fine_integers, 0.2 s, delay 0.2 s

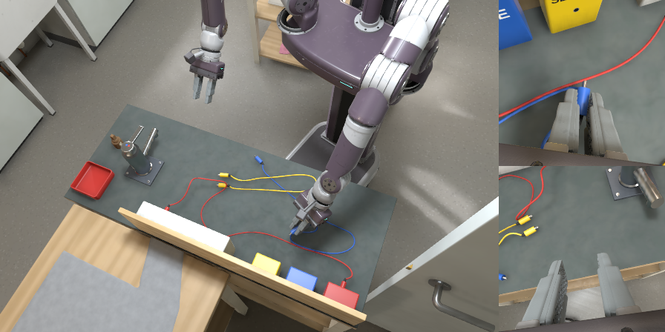R 433 -277 186, 62 17 -76, 25 -97 -1, 34. L 551 204 72, 51 -12 -85, -23 -97 0, 13. Base. Camera 828 396 1163, -28 -36 -89, -66 75 -9
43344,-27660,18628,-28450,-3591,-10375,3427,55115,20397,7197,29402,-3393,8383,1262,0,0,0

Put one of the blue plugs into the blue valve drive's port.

43350,-27679,18617,-28449,-3586,-10375,3427,57088,25537,6881,30210,1087,9546,0,-12,0,2
